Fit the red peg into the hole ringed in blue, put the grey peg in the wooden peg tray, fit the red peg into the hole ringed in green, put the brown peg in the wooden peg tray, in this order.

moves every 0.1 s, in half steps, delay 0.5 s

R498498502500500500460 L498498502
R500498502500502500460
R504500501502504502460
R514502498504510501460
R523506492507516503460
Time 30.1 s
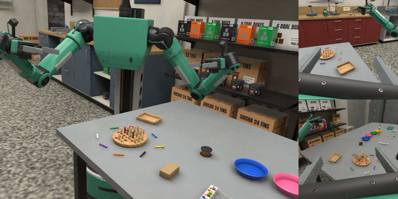C518 R407535489599509485486487402110e356583575 L557546531409509459461518590110e588601622

R533510491511524506468
R539512488513528508500
R540512486513532508500
R542514485513532508500
R543516487513532506500
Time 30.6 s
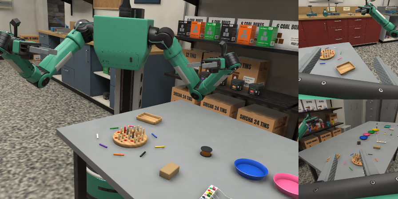C518 R410536488597511479480490403028e356584576 L557546531409509459461518590110e588601622

R542514485513534506500e510508500
R542514485513534508500e515504494
R543514487513532508500
R541514488515532508500
R539514488515532508500
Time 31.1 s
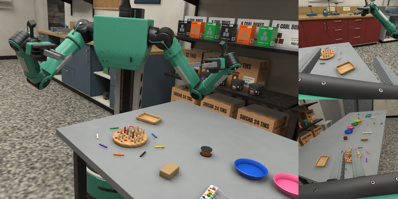C518 R421540484586522454453499412015e356587579 L557546531409509459461518590110e588601622

R541516488513532508500
R539518488513532508500
R538516486513532508500
R538516486515534508500
R550524482515534508500
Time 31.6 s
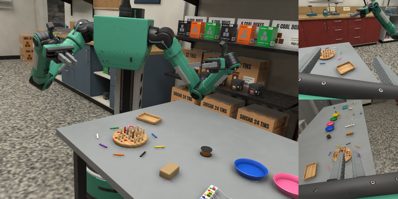C518 R433545479567535434429506430015e361587576 L557546531409509459461518590110e588601623

R569534477513532508500
R581542475513530508500e575484462
R583546475513530508500e553460453
R581548473513530508500e542440447
R577552474513530508500e542430447
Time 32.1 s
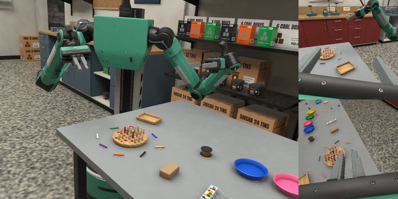C518 R444550475542548423411508456015e375586568 L557546531409509459461518590110e588601623

R575558476513528506500e549426450
R573562476511528506500e560430456
R562564480511526506500e565438466
R550566486511524506500e565446474
R535564491509516503500e548458482
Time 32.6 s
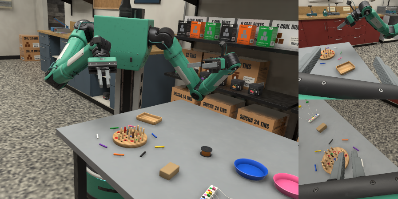C518 R466563467516560421401505484015e390575555 L557546531409509459461518590110e588601622

R523560494504506501500e524468488
R512548498e509478493
R504532501e503488495
R500516502e502494498
R498506502
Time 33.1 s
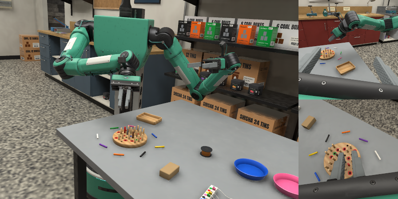C518 R482581461495567426400500506015e405559547 L557546531409508459461518590110e588601623

hold
hold
hold
hold
R499496504
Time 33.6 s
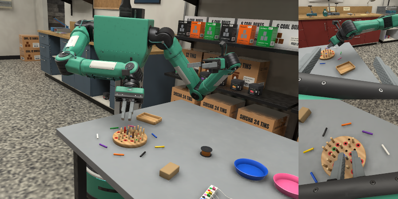C518 R484589460495567426400500507015e406556546 L557546531409509459461518590110e588601623

R499494504
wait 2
R496500503
R496506499500502500500e502496500
R493514495e502492498
R495522497e501488496
R496528499500502498500e501484496
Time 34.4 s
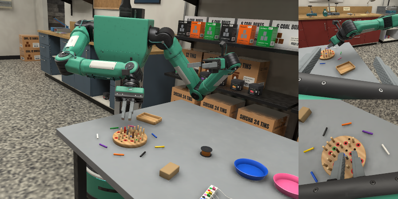C518 R484589460495568426400500507015e405556546 L557546531409509459461518590110e588601622

R496524501e501486496
R498518502e504490497
R498510502
hold
hold
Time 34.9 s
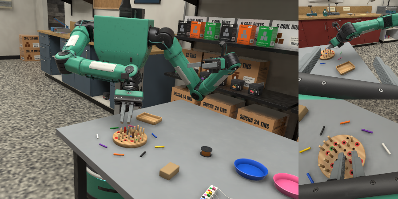C518 R483594459494567426400500508015e405554545 L557546531409508459461518590110e588601622

R498498502500500500485
hold
hold
hold
R498492502
R498484502e503480493
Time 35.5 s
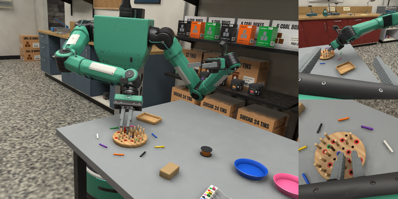C518 R483597459494567426400500508015e405552544 L557546531409509459461518590110e588601622

R498468502e498464490
R498452502e498456488
R502448500
R509454491
R517472481
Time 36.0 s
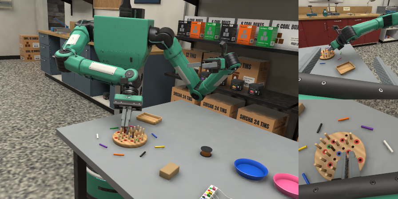C518 R483596459494568427400500508004e405551544 L557546531409509459461518590110e588601623

R526492472
R522512474
R512528486
R503534495
R498530502
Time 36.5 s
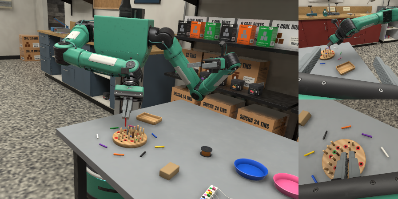C518 R484585457494568427400500508004e407542542 L557546531409509459461518590110e588601622

R499520504
hold
R498500502
hold
hold
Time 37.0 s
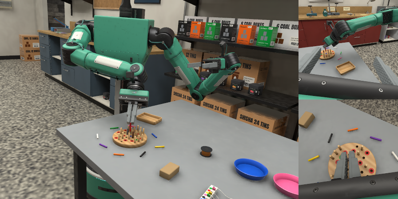C518 R488591452494568426400500508004e414545543 L557546531409509459461518590110e588601622

hold
R500498502
R500500502
R498502502e506494499
R498504502e504488499
R498504502e506488499
R498506502e508492499
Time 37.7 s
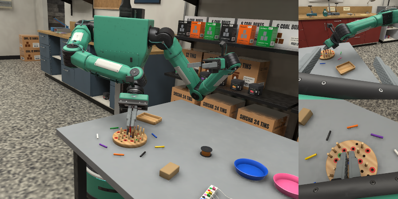C518 R488593452494568426400500508004e414546543 L557546531409509459461518590110e588601622

R498508502e506502501
R498508502
R499506504
R499504504
hold
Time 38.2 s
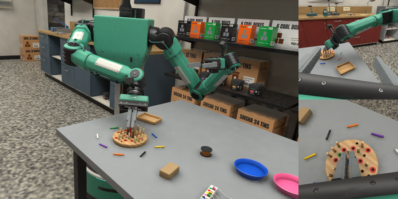C518 R488595452494567426400500508004e415544543 L557546531409509459461518590110e588601623

R498500502
hold
hold
R498500502500500500511
hold
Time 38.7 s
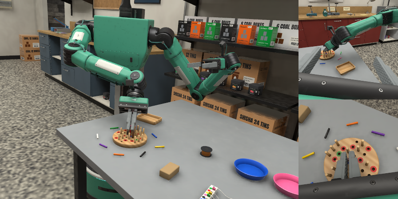C518 R488597452494567426400500508004e415545543 L557546531409509459461518590110e588601622

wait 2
R498490502
R498480502
R497474505
R491472509
R486478514500498500500
R484490517
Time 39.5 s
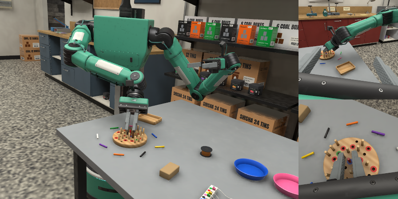C518 R488597453494567426400500508015e415545543 L557546531409509459461518590110e588601622

R486500514
hold
hold
hold
hold
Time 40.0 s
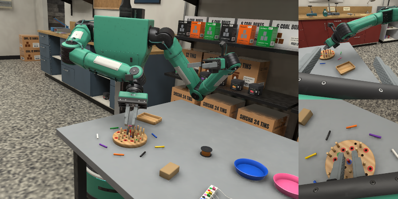C518 R487592454495567426400500507015e410542542 L557546531409508459461518590110e588601622

R499506504
R499514504
R498520502
R498518502
R498510502
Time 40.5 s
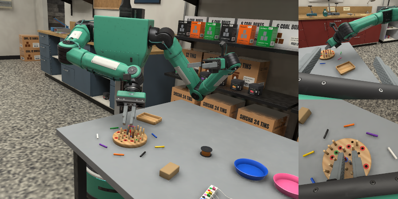C518 R486592456495567426400500507015e409542542 L557546531409508459461518590110e588601622

R498502502
hold
R498498502500500502485
hold
hold
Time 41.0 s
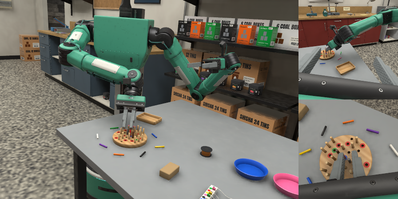C518 R486597456495567426400500507015e409545543 L557546531409509459461518590110e588601622

hold
R498496502
R498490502
R498478502
R498464502
R499454504
